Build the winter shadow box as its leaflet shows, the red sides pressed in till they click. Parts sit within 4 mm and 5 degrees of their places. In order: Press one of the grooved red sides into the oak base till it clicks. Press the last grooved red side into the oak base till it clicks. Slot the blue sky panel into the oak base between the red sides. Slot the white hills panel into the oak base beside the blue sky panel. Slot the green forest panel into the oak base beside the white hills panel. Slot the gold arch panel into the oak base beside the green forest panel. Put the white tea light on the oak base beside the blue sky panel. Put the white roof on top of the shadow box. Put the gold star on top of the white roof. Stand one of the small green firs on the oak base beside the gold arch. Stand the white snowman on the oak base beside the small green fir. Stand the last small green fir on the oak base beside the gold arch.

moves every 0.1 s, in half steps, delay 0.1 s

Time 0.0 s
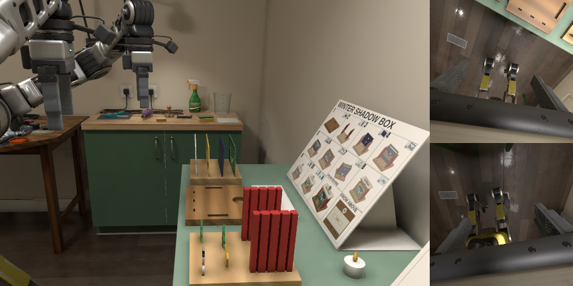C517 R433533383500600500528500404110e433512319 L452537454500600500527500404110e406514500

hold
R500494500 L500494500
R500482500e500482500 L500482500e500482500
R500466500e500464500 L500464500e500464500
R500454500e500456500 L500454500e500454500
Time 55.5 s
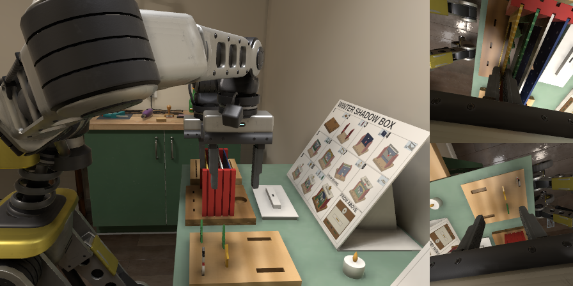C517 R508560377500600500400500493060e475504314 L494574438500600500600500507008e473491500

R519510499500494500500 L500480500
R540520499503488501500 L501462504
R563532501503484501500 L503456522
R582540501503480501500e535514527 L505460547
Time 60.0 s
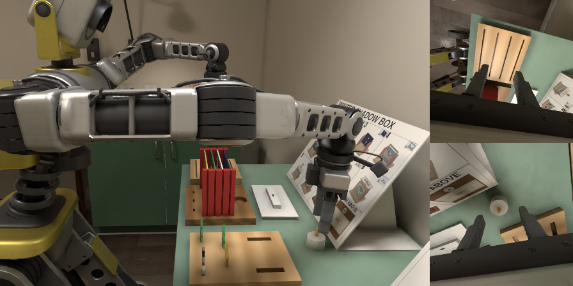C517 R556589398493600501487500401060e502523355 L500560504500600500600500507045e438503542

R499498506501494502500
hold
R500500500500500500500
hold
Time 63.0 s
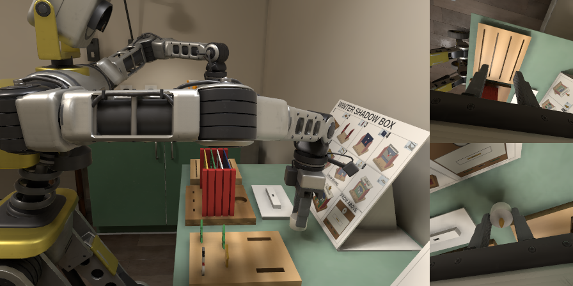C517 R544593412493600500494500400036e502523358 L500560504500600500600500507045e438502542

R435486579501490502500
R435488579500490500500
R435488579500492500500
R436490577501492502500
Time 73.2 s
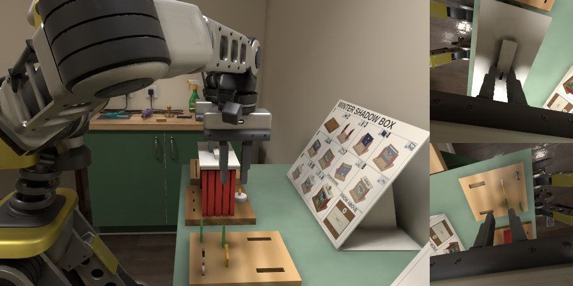C517 R508559382500600500400500493024e477500317 L501565443499600500600501507019e472493505

L502504499502500506500
L500504500
L498502504
L498504504499500496500
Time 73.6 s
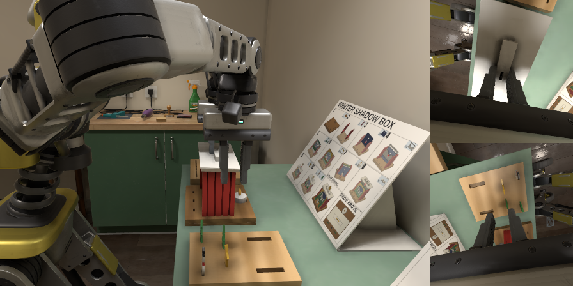C517 R508559382500600500400500493024e477500317 L501566442496600501600504507019e473493505

L498506501497500492500
hold
L500502500499500498500
hold
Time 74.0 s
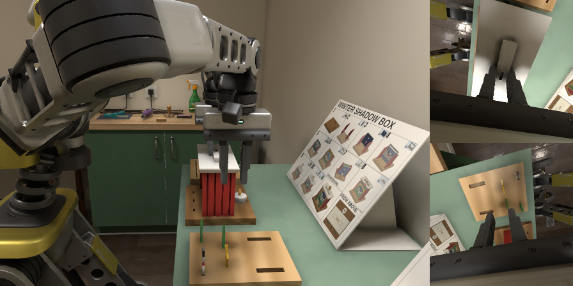C517 R508559382500600500400500493024e477500317 L501567443499600500600501507019e472493506

hold
L500504500
L500508500
hold
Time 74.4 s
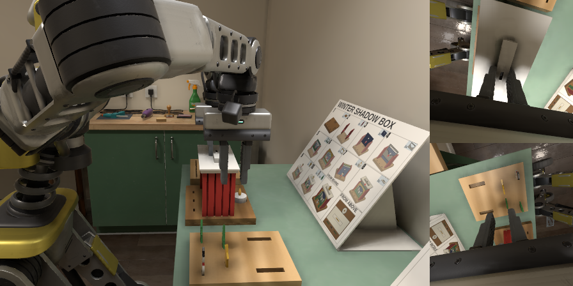C517 R508559382500600500400500493024e477500317 L501568443499600500600501507019e472494506

hold
L500502500500500500515
hold
hold
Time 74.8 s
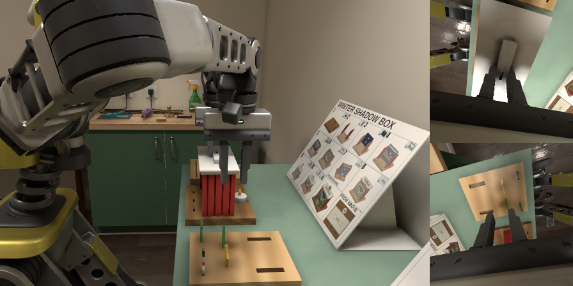C517 R508559382500600500400500493024e477500317 L501568443500600500600500507034e472494506

hold
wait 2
R498516497 L499482503e491486501
R497534492 L500466514
R495556489 L501466548
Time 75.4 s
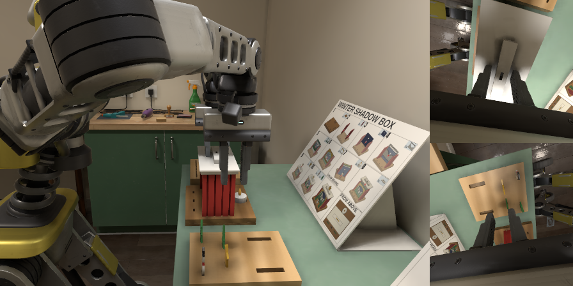C517 R508562381500600500400500493024e477502316 L501566443500600500600500507034e470492507

R494572487e502522492 L499476582
R493578486 L497486600
R492574484 L498492605
R494560487 L499496604e445516568
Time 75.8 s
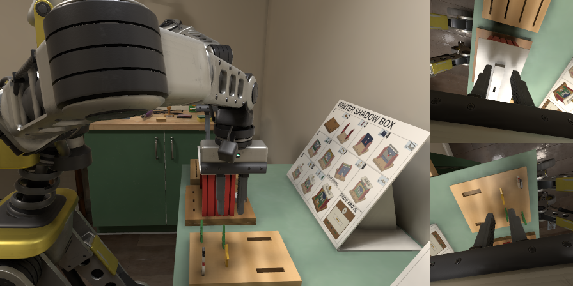C517 R507577378500600500400500493024e477508314 L500561461500600499600500507034e460494523

R497540492 L499498604e443518562
R499518496 L498498605e442522558
R499504498 L499498604
R500500500 L498496602
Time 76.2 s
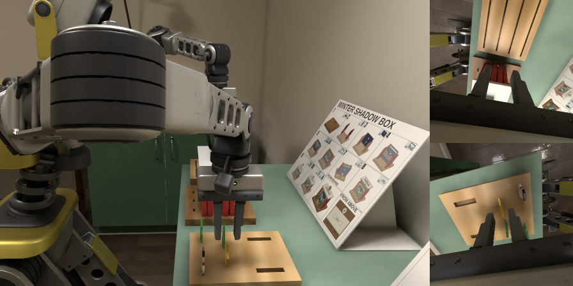C517 R506585377500600500400500493024e478510313 L500561485500600499600500507034e447499536

L499496604
L499498604
L498498598e455522526
L497498579
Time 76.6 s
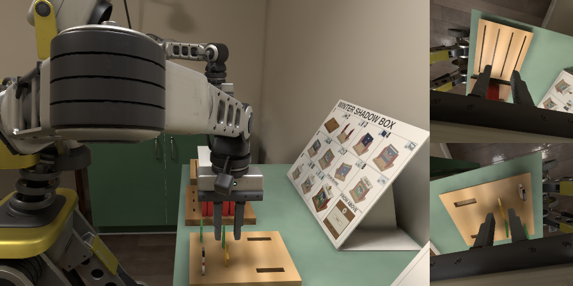C517 R506585377500600500400500493024e478510313 L499560507500600499600500507034e435505544

L499498553
L502500528
L501500509
hold
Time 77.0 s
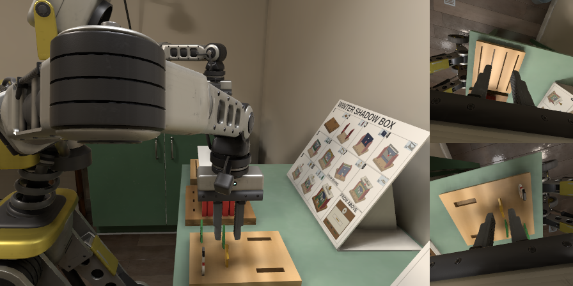C517 R506585377500600500400500493024e478510313 L499560517500600500600500507034e433507545

hold
R500520500
R500542500
R500550500
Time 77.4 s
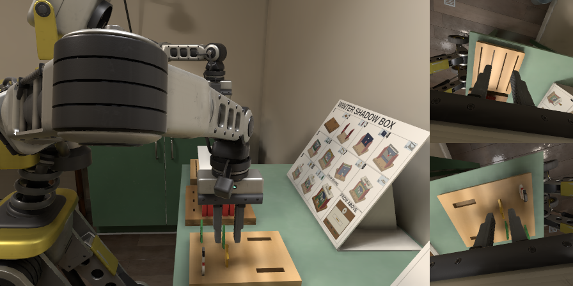C517 R506589377500600500400500493024e479512314 L499560517500600500600500507034e433507545

R500544500e510530501
R498526501
hold
R500500500
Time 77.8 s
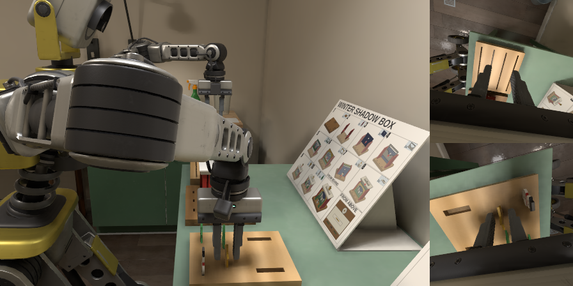C517 R506595377500600500400500493024e480516314 L499560517500600500600500507034e433507545

R500500500500500500476
hold
hold
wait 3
R500478500
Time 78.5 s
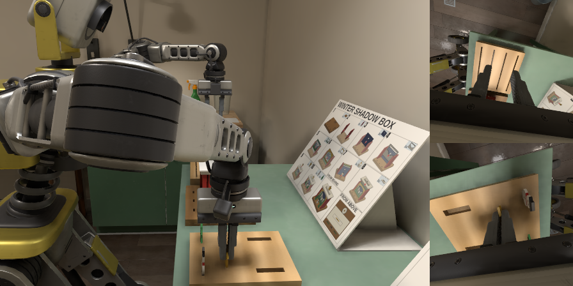C517 R506595377500600500400500493004e480516314 L499560517500600500600500507034e433507545

R501456502
R500430507
R498412516
R499408534
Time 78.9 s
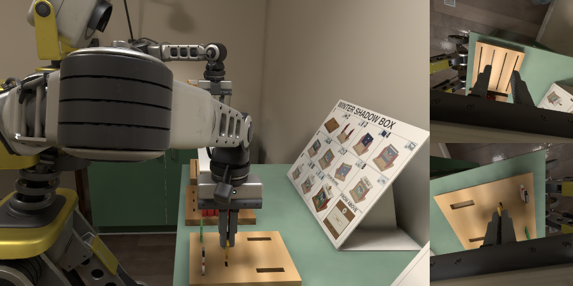C517 R506584378500600500400500493004e478511313 L499560517500600500600500507034e433507545

R498414554e520452537
R496428573e531448557
R494442588e538452571
R493458598e540460582
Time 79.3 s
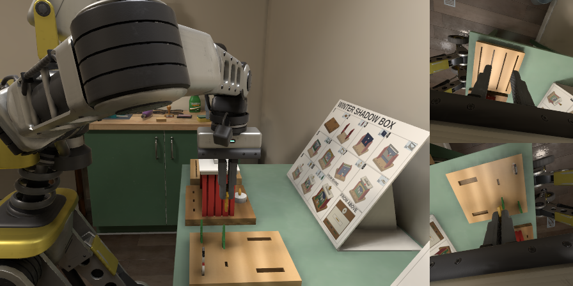C517 R505566391500600500400500493004e484500325 L499560517500600500600500507034e433507545

R494466603e537466588
R494470603e532472592
R494472603e526476593
R493474605e521480597
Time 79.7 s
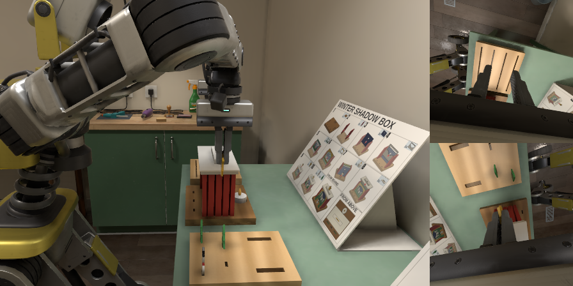C517 R503558413500600499400500493004e491493346 L499560517500600500600500507034e433507545

R493474605e514484597
R494478603e508488595
R493488594
R496510563
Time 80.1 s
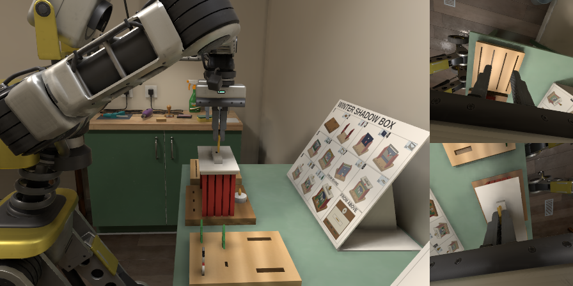C517 R502553436500600500400500493004e493491368 L499560517500600500600500507034e433507545

R498526530
R501522509
R501510502
hold
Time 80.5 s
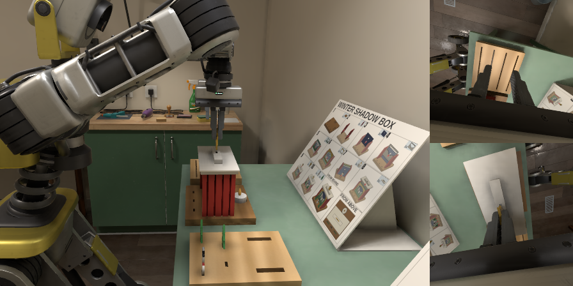C517 R501557443500600500400500493004e494493372 L499560517500600500600500507034e433507545

hold
hold
R500504500
R499510503
R499512503
